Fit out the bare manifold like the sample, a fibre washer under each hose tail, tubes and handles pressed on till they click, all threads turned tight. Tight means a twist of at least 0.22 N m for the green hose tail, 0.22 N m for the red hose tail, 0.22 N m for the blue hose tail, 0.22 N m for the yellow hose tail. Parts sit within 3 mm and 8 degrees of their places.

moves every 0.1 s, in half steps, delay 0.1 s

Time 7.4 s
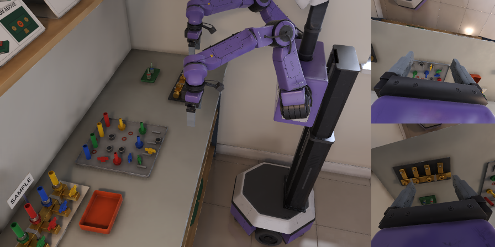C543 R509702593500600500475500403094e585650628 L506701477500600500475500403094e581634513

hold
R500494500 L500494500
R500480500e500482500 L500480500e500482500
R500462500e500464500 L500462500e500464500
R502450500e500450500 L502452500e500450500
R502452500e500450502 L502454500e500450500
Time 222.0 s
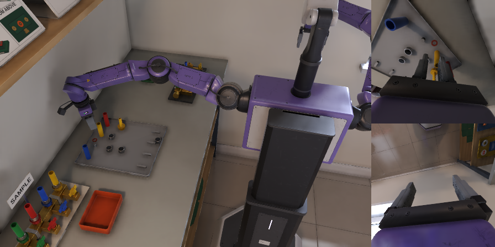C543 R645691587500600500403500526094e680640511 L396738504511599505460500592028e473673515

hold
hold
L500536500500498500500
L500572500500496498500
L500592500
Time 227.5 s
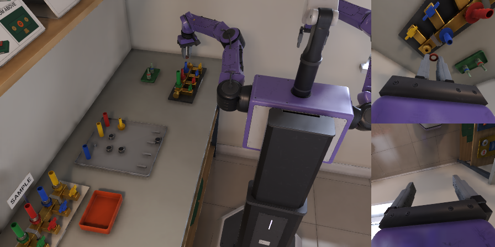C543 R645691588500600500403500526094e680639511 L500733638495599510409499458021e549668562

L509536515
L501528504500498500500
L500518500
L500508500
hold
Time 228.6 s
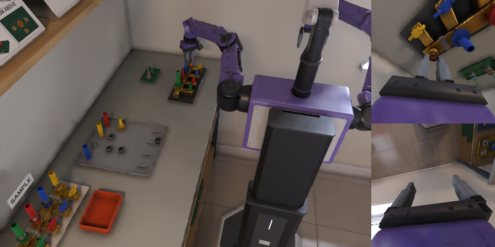C543 R645691588500600500403500526094e680639511 L502741641495599511411501455021e547674564

L500512500
L500510500
L500508500
L500506500
hold
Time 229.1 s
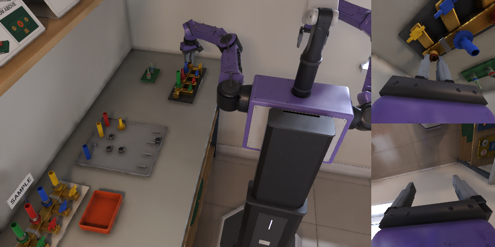C543 R645691588500600500403500526094e680639511 L502744642495599511411501455021e547675564

hold
hold
hold
L500502498
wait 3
L500502500500500500512
hold
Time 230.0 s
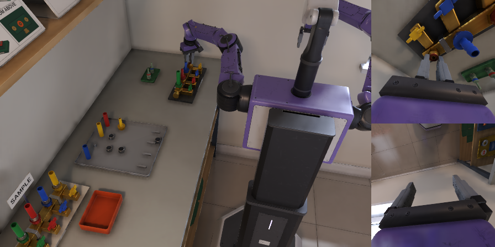C543 R645691587500600500403500526094e680639511 L502744641495599511411501455021e547675564

hold
hold
L500496500
L500476498
L497454494
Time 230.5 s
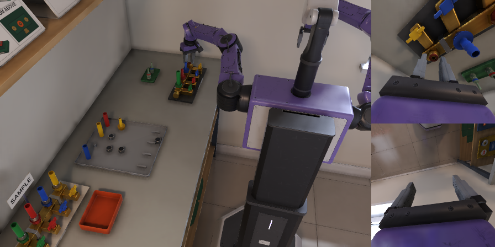C543 R645691588500600500403500526094e680639511 L502744641495599511411501455033e547675564

L488434480500498500500e510462490
L474424462500494500500e516454487
L457430435498490498500e519448482
L443444415498490498500e519446480
L434462401496488499500e515454481
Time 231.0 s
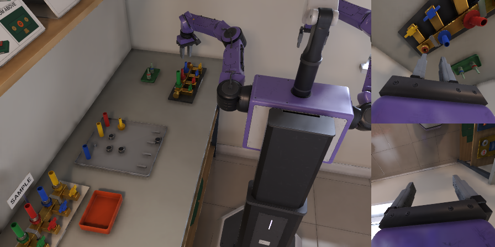C543 R645691588500600500403500526094e680639511 L497729633495599511413501451033e550666562

L429474396496486499500e509462482
L427486394496486499500e499468486
L426494392496486499517e492474489
L426500392496486499500e486480492
L426502392496486499500e481486496
